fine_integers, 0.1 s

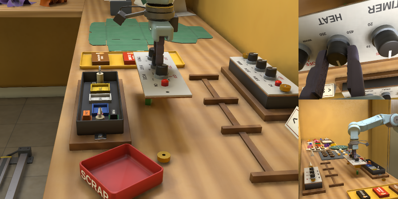R 700 44 133, 0 0 -100, 1 100 0, 27. Camera 571 -777 398, 12 90 -42, 99 -12 3
69992,4408,13278,-86,-31392,-49,2651

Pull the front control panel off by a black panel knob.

73475,4371,11799,-106,-31450,-9,0
